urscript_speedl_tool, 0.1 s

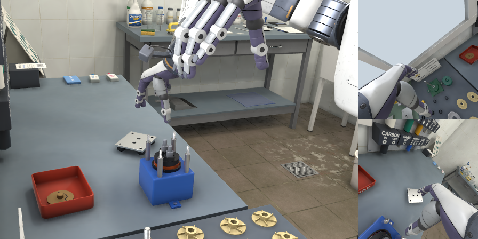R -42 338 870, -1 100 1, -62 -2 78, 96, tips 15 -10 124, 24 103 125, 6 103 125, -10 40 66, -22 39 60. L 64 114 476, 0 100 0, 92 0 39, 96, tips 15 12 123, 21 -106 124, 4 -106 125, -13 -107 122, -28 -104 102. Base. Camera 505, 2 38 92, 100 -6 0

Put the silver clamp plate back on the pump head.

speedl(in_tool([-0.081, 0.196, 0.049, 0.02, 0.02, -0.67]), a=5) # right
rq_move(0) # right
set_thumb([0.000, 0.000, 0.000]) # right
set_index([0.000, 0.000, 0.000]) # right
set_middle([0.000, 0.000, 0.000]) # right
set_ring([0.000, 0.000, 0.000]) # right
set_little([0.000, 0.000, 0.000]) # right
speedl(in_tool([0.000, 0.000, 0.000, 0.00, 0.00, 0.00]), a=5) # left
rq_move(0) # left
set_thumb([0.000, 0.000, 0.000]) # left
set_index([0.000, 0.000, 0.000]) # left
set_middle([0.000, 0.000, 0.000]) # left
set_ring([0.000, 0.000, 0.000]) # left
set_little([0.000, 0.000, 0.000]) # left
set_base([0.000, 0.000, 0.00])
